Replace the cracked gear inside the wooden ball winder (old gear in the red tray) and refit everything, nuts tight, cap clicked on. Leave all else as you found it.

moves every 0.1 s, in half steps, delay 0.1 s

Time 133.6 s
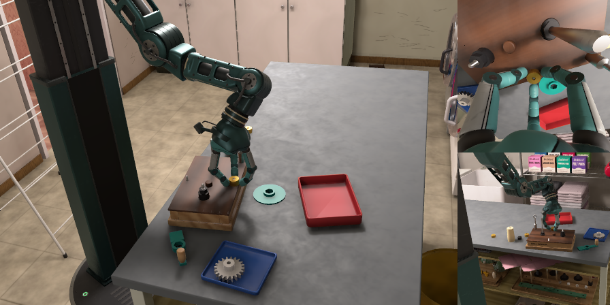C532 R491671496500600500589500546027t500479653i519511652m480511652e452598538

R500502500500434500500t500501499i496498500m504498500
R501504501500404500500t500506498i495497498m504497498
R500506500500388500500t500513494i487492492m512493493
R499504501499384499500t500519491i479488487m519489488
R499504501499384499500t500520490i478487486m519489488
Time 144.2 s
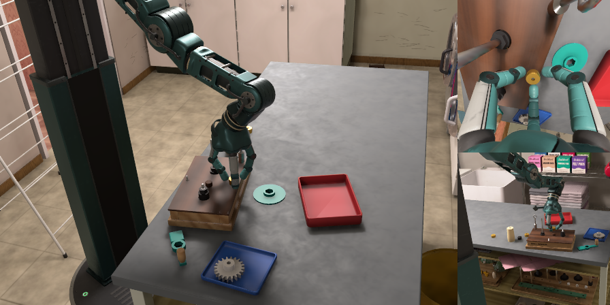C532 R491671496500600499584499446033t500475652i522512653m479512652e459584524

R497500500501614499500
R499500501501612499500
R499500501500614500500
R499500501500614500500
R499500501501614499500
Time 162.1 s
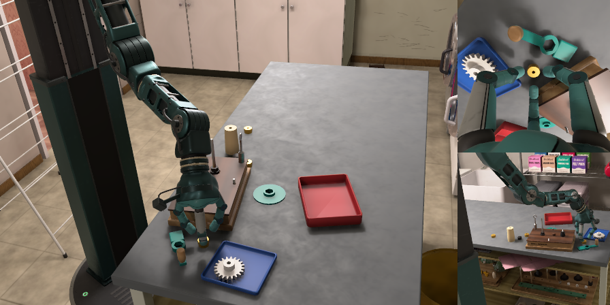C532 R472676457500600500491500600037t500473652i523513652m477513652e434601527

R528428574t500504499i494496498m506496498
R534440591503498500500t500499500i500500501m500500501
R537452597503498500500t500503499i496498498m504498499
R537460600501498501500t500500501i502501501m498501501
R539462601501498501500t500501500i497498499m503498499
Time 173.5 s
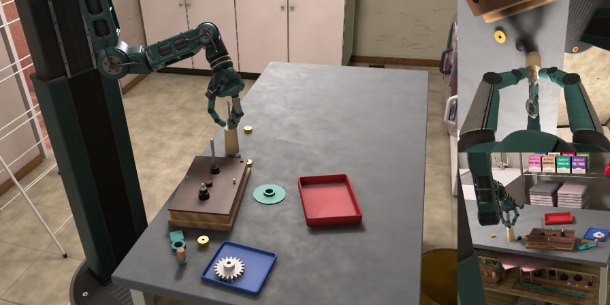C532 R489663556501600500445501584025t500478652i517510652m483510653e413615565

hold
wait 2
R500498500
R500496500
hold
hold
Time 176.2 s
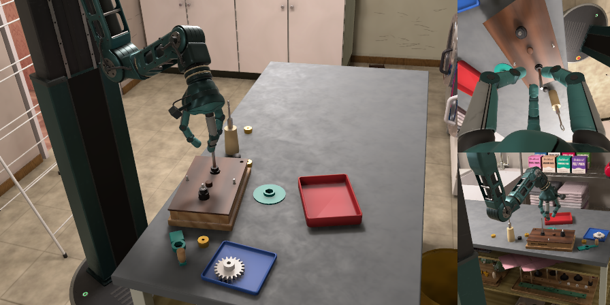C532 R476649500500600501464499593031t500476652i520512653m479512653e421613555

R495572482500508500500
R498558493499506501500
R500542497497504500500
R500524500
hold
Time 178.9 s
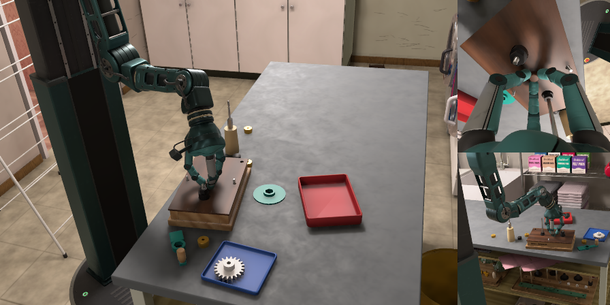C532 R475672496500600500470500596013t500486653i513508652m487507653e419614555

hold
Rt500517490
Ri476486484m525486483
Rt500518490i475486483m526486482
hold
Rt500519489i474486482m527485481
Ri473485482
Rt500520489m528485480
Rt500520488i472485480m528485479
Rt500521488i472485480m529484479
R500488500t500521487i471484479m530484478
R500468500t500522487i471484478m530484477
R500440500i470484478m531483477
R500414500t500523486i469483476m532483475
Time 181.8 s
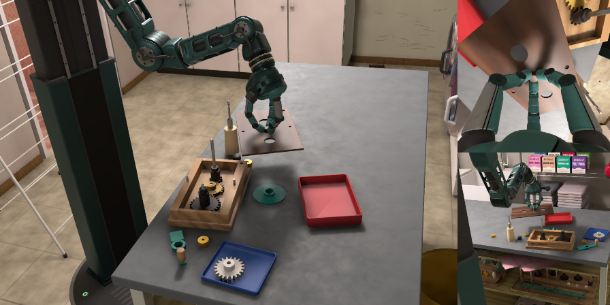C532 R516651522499600500443500582010t500487652i512507652m488507652e444606555

R554564560500484497500i468484476m533484474
R531574560501484499500i468484476m533484474
R508578558501484499500i468484476m533484474
R491574550500486497500i468484476m533484474
R481566540499488499500i468485476m533484474
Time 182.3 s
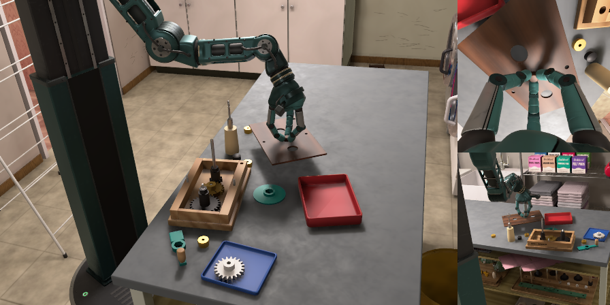C532 R528669538499600500431499572010t500487652i512507652m488507652e451603559

R482552524500492500500i468485476m533484474
R489544512501496499500i468485476m533484474
R497530503i468485476m533484474
Ri468485476m533484474
R501502499500500500500i468485476m533484474
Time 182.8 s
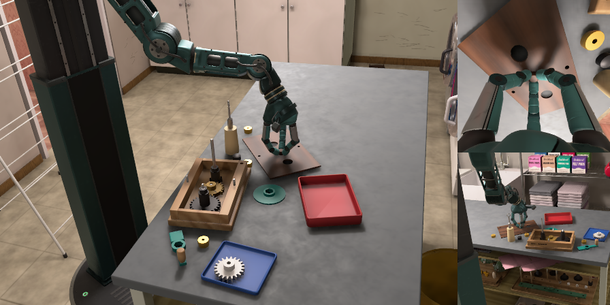C532 R524683544500600500426500568010t500487652i512507652m488507652e449604562

Ri468485476m533484474
Ri468485476m533484474
Rt500512494i482492490m518491489
Rt500501500i499500500m501500500
Rt500499500i501500500m499500500
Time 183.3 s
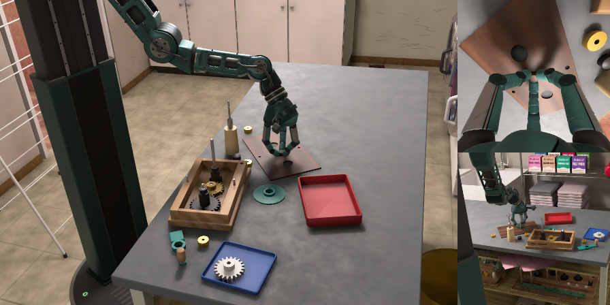C532 R524683544500600500426500568011t500486652i512507652m488507653e449604561

Rt500499500i501501500m499501500
R500500500t500498499i501501499m499501499
Rt500498499i502501499m498501499
Rt500491499i508505499m492504499
Rt500491500i509505500m492505500
Rt500493501i507504501
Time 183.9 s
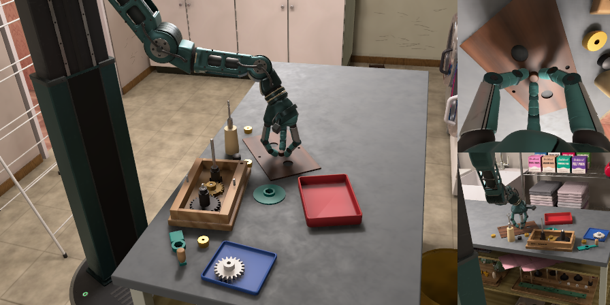C532 R524683544500600500426500568025t500479652i518510652m482510652e449604561

hold
hold
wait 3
R500498500
hold
R500498500
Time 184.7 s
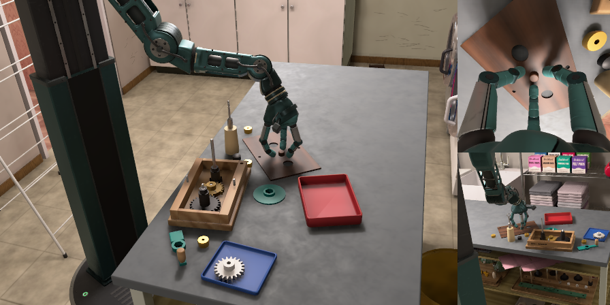C532 R525683544500600500426500568036t500474653i523513653m477513652e449604561

hold
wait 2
R499486501i499500500m501500500
R497468497500502500500
R483452478501508499500
R467444454503516500500t500501500
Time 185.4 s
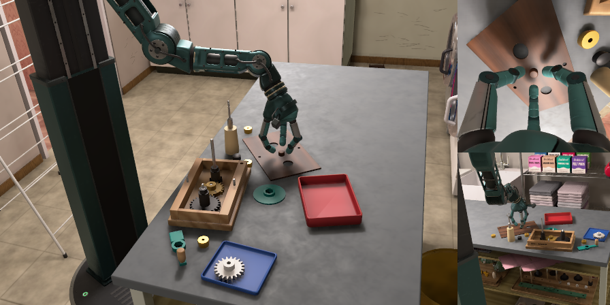C532 R524678544500600500427500569035t500474653i522513653m478513652e448605562

R451450433504522501500
R442458419504526501500
R435466412504526501500
R436468411503526500500
R436470411503526500500
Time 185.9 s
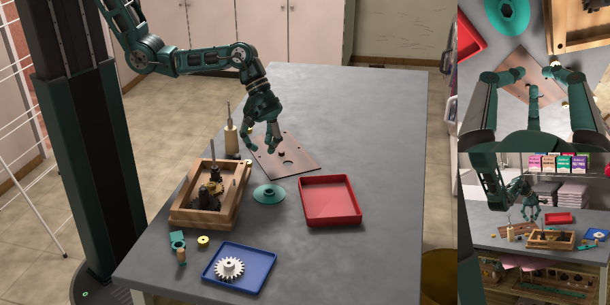C532 R510666524501600504443497582034t500475653i522513653m478513652e437609557

R436470414504526501500
R435472412504524501500
R432476415504524501500
R424494427504526501500
R418512446503524503500
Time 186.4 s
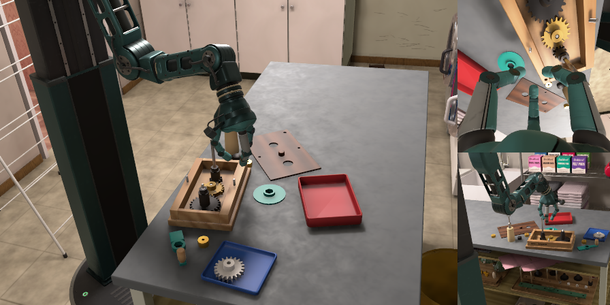C532 R492659501502600508464494593034t500475653i522513653m478513652e431610550

R426532479503522503500
R442544505503518503500
R461544518501514501500
R476534519501510501500
R489518512
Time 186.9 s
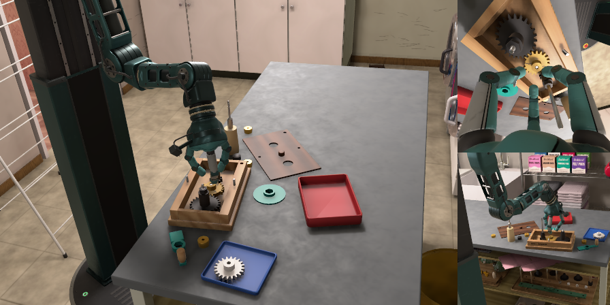C532 R477668499503599510481491598034t500475653i522513653m478513652e422613552

R497506503500502500500
R500500500
hold
R500502500
R500512500
R501520501
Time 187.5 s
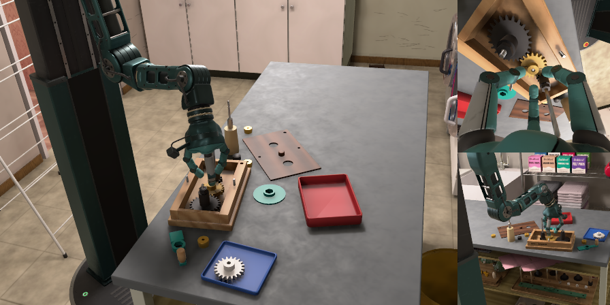C532 R476670500503599510482490598034t500475653i522513653m478513652e421613554

R500524500
R500524500
R500520500
R500512500
R500506500
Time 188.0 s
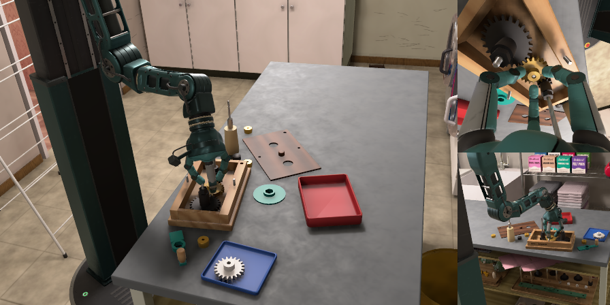C532 R476676500502599511482490598034t500475653i522513653m478513652e421613554

hold
hold
hold
Rt500506500i495497500m505497500
Rt500511500i490494500m510494500
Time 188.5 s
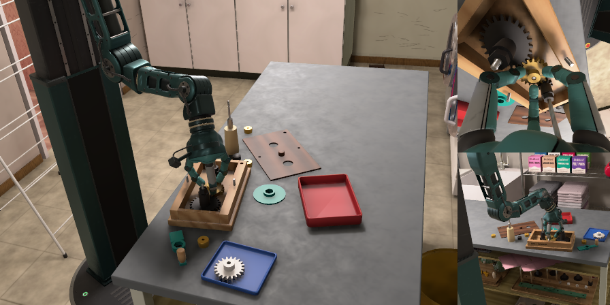C532 R476676500503599510482490598034t500475653i522513653m478513652e421613554

Rt500509500i492495500m508495500
Rt500504498i494496497m505497497
Rt500506496i490494494m509495494
Rt500510494i486492491m513492492
Ri487493493
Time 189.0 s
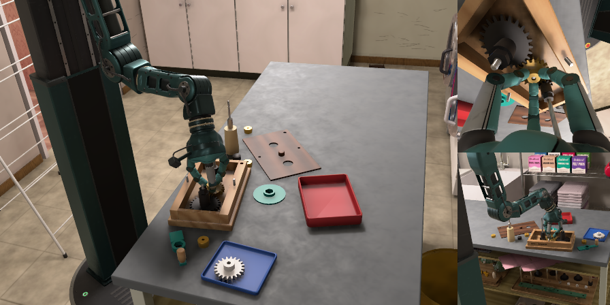C532 R476676500503599510482490598019t500483652i515509652m484509652e421613554

Rm512493494
hold
hold
R501468499
R501434499
R506412500500494500500
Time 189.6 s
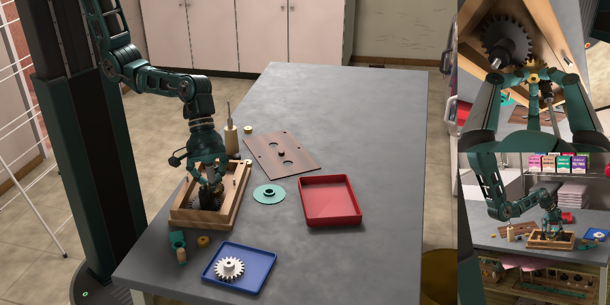C532 R476674500503599510482490598018t500483652i515509652m485509651e421613554

R513404498499486501500
R528400497500484500500
R544404495501484501500
R563414492501482501500
R578426489501482501500
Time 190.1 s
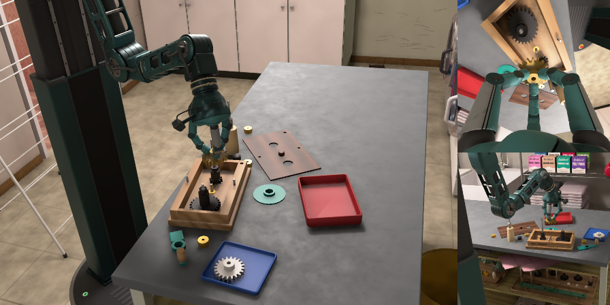C532 R481649499502600510472491596018t500483652i515509652m485509651e427611550

R587438487500484500500
R593446487500484500500
R595450488500484500500
R597452488500484500500
R597452488501484499500i489492494m511492495
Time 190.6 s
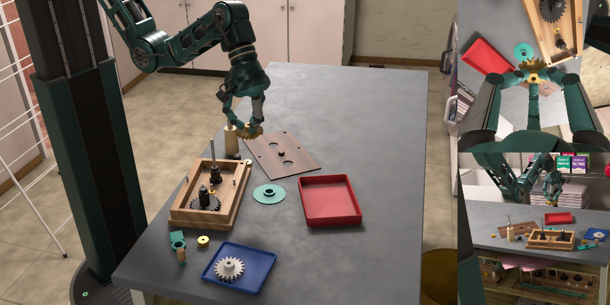C532 R504633496499599510458490590018t500483652i515509652m485509651e447601539

R599452487500484497500i489492494m511492495
R596452487499484499500i489492493m511492494
R593454487499484499500i489492494m511492494
R586458488501484499500i489492494m511492494
R576466490501486499500i489492494m511492494
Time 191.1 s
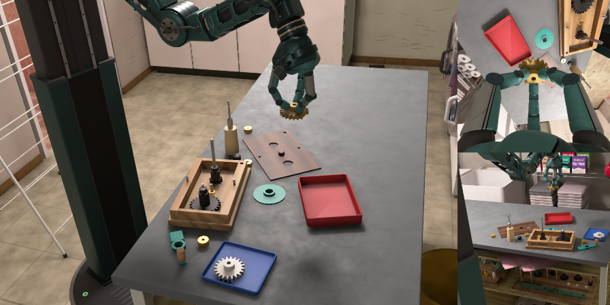C532 R530620493497599510445490583017t500483652i515508652m485509652e467582532

R562478490499490499500i489492494m511492494
R547488492499494499500i489492494m511492494
R525496497i489492494m511492494
R508500500500498497500i489492494m511492494
Ri489492494m510492494
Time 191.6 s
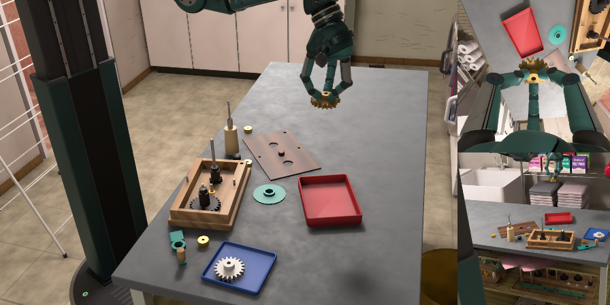C532 R545615491497599510438490578018t500483652i515509652m485509652e477564529

Ri489492494m510492494
Ri489492494m510491494
Ri489492494m510491494
Ri489491494m510491494
Ri489491494m510491494
Ri489491494m510491494
R497500500i489491494m510491494
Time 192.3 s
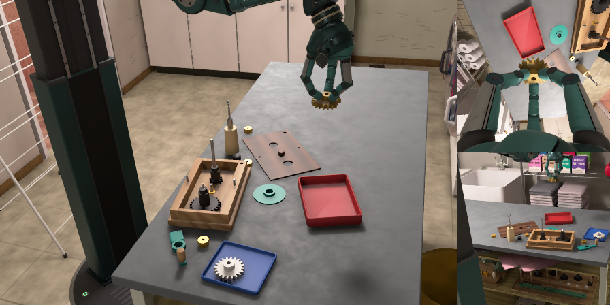C532 R545615491498599510437491577018t500483652i515509652m485509652e477565529

Ri489491494m510491494
Ri489491494m510491494
R500502500i489491494m510491494
R500510500i489491494m510491494e503504500
R500520500i489491494m510491494e503516500
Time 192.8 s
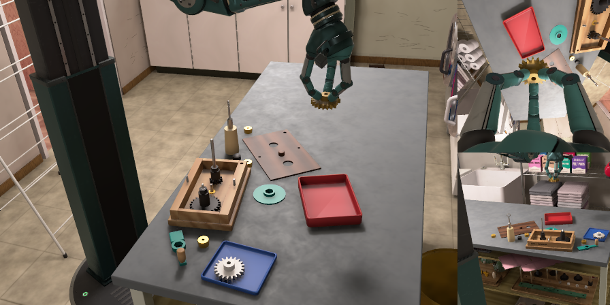C532 R545615491498599510437491577018t500483652i515509652m485509652e477565529

R500530500i489491494m510491494e503530500
R500540500i490491494m510491494e501538501
R500546500i490491494m510491494e501538501
R500542500i490491494m510491494e501534501
R500534500i490491494m510491494e503532500
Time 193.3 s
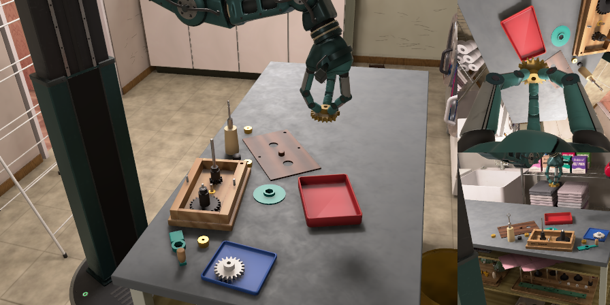C532 R545624491497599510437490577018t500483652i515509652m485509652e477573529

R500532500i490491494m510491494e503534500
R500536500i490491494m510491494e503536500
R500536500i490491494m510491494e501538501
R500536500i490491494m510491494e501538501
R500536500i490490494m510490494e501538501
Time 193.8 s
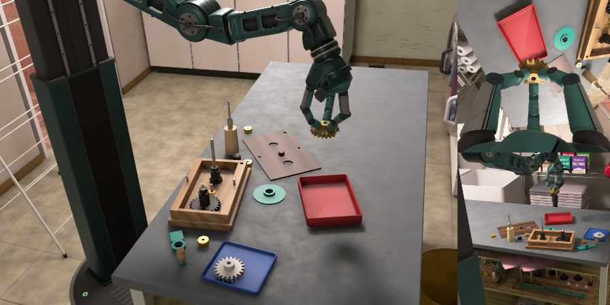C532 R545634491497599510437490577018t500483652i515509652m485509652e477582529

R499536501i490490494m510490494e500538500
R500536500i490490494m510490494e500536500
R500538500i490490494m510490494e501536499
R500538500i490490494m510490494e501538499
R500536500i490490494m510490494e500538500
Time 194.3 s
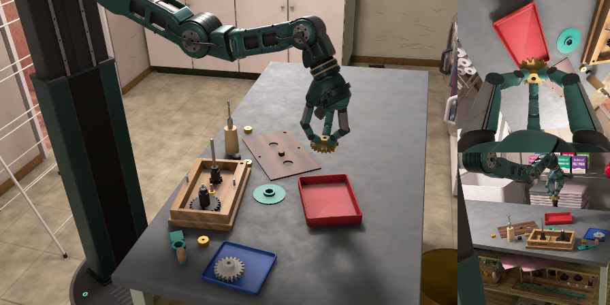C532 R545644491497599510437490577018t500483652i515509652m485509652e477592529

R500536500i490490494m510490494e500538500
R499536499i490490494m509490494e500538500
R499538499i490490494m509490494e500538500
R500536500t500510495i490490494m509490494e501536501
R500538500i490490494m509490494e501536501
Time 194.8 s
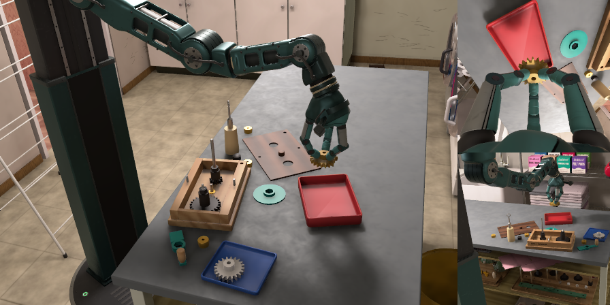C532 R545654491498599510437491577018t500483652i515509652m485509652e477602529

R500536500i490490494m509490494e501536501
R499536501i490490494m509490494e501536501
R500532500i490490494m509490494e501534501
R500532500i490490494m509490494e503534500
R500534500i490490494m509490494e503536500
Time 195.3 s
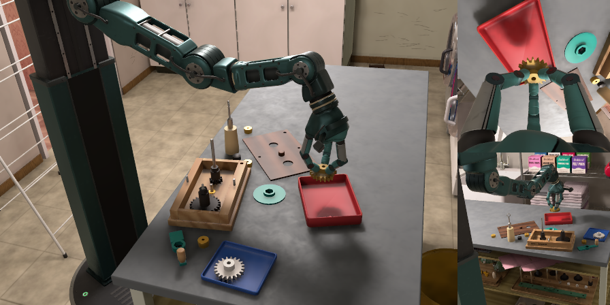C532 R545663491497599510437490577018t500483652i515509652m485509652e477611529

R500532500t500511495i491490494m509490494e501536501
R500524500i491490494m509490494e503534500
R500512500i491490494m509490494e503520500
R500502500t500510495i491490494m509490494e503506500
Ri491490494m509490494
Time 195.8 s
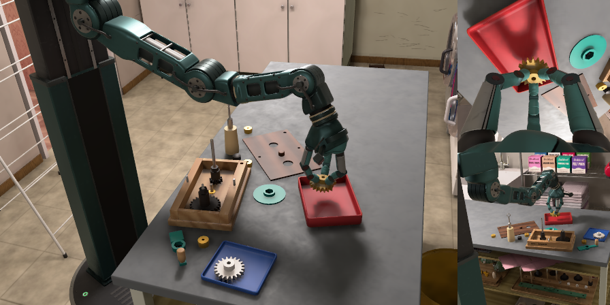C532 R545670491497599510437490577018t500483652i515509652m485509652e477620529

Ri491490494m509490494
Rt500511495i491490494m509490494
Ri491490494m509490494
R503508500i491490494m509490494
R507520501t500510495i491490494m509490494
R507532501499500501500i491490494m509490494
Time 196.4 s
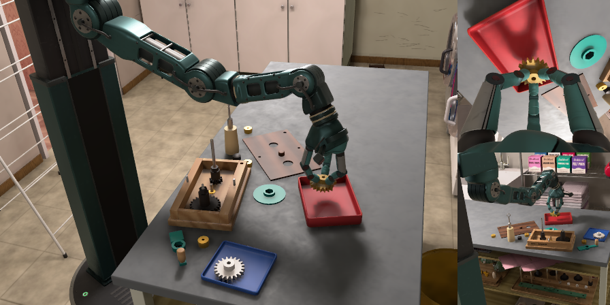C532 R545671491497599510437490577018t500483652i515509652m485509652e477619529

R503542500i491490494m509490494
R500540500i491490494m509490494
R500532500i491490494m509490494
R500518500i491490494m509490494
Ri491490494m509490494
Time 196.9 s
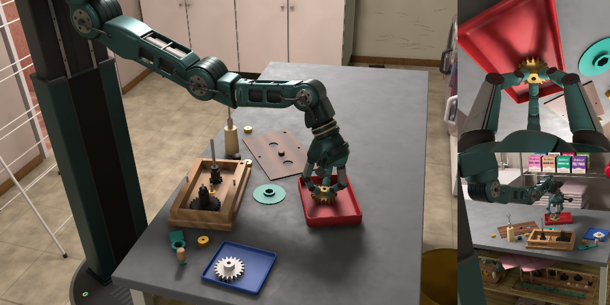C532 R546680491497599510437490577018t500483652i515509652m485509652e478618529

R500502500i491490494m509490494
Ri491490494m509490494
Rt500509496i491491494m509491494
Rt500504498i496495497m504495497
Rt500499500i500500501m500500501
Ri501500500m499500500
Rt500499500i501501500m499501500
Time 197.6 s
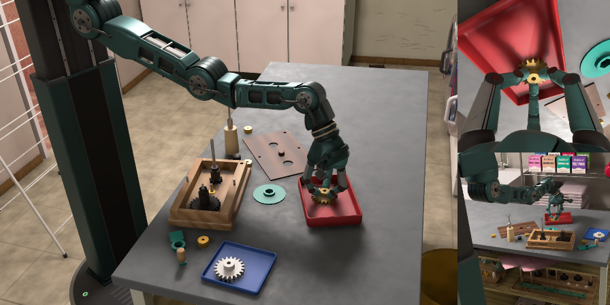C532 R546681491497599510437491577020t500482652i516509653m484509652e478618529

Rt500498500i502501500m498501500
Rt500497500i503502500m497502500
Rt500494501i505503500m496502500
R500500500t500492501i504502500
Rt500492501
Rt500494501m498501500
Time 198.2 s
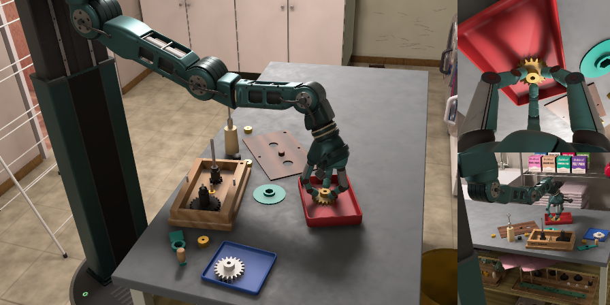C532 R546681491497599510437491577030t500477652i521512652m480512652e478618529

Rt500496501
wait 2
R500500500
Rt500499501
hold
Rt500500501
Rt500500501
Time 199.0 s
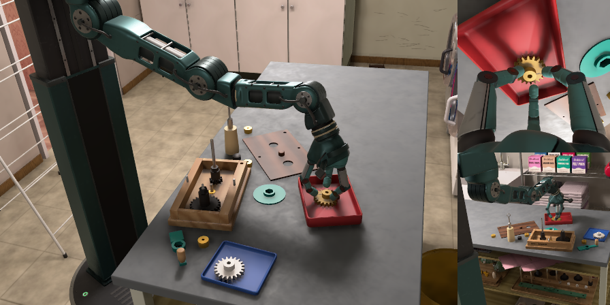C532 R546680491497600509437491577035t500473653i521512653m478513652e478618529

Rt500501500
R500492500
R500478500
R486464486500504500500t500501500
R462458464500510500500t500502500
R439466442501514499500
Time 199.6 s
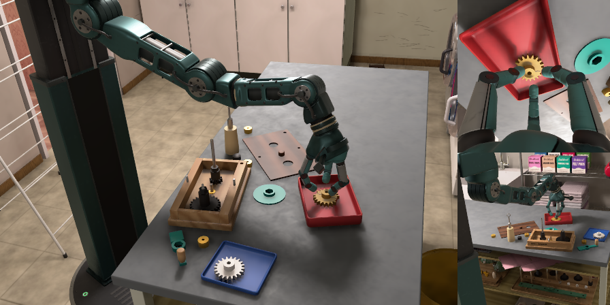C532 R544675489497600509439491579034t500474653i521512653m478513652e477619529

R422480428500514500500
R415494421501516501500
R415500418501516501500
R415500418500516500500
R415500421500516500500
